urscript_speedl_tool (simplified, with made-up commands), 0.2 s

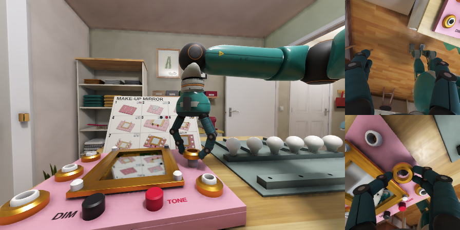R 51 98 300, 0 100 0, 88 0 -48, 40, tips 0 -29 145, 12 29 147, -12 28 146. L -358 -44 14, 0 100 0, 94 0 34, 126, tips 0 75 145, 12 -74 147, -12 -74 147. Base. Head -20 2. Camera 174, 0 3 100, 100 0 0

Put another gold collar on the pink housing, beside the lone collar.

right: speedl(in_tool([-0.002, 0.006, 0.011, 0.00, 0.00, 0.00]), a=5)
right: rq_move(204)
right: set_thumb([0.000, 0.000, 0.000])
right: set_index([0.000, 0.000, 0.000])
right: set_middle([0.000, 0.000, 0.000])
left: speedl(in_tool([0.000, 0.000, 0.000, 0.00, 0.00, 0.00]), a=5)
left: rq_move(0)
left: set_thumb([0.000, 0.000, 0.000])
left: set_index([0.000, 0.000, 0.000])
left: set_middle([0.000, 0.000, 0.000])
set_base([0.000, 0.000, 0.00])
set_head([0.00, 0.00])
